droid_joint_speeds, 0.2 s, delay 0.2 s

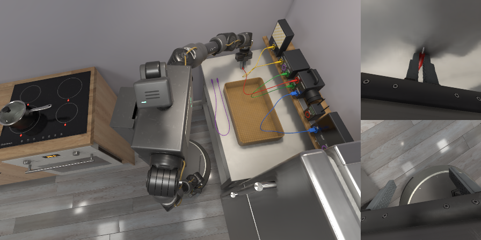R joints -8 11 -49 57 7 -73 -44, 120 -251 501, -27 -40 -88, -96 11 24, 110. L joints 62 51 -130 22 -28 58 -155, 460 680 795, 9 -28 -96, 95 31 0, 10. Torso joints 817. Base. Camera 198 -327 1968, -13 41 -90, 99 11 -9

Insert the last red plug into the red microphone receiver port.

[-0.01, 0.00, 0.00, 0.00, 0.00, 0.01, 0.00, 0.00, 0.61, 0.40, 0.08, 0.87, -0.64, -0.54, -0.44, 1.00, 0.001, 0.000, 0.000, 0.00]
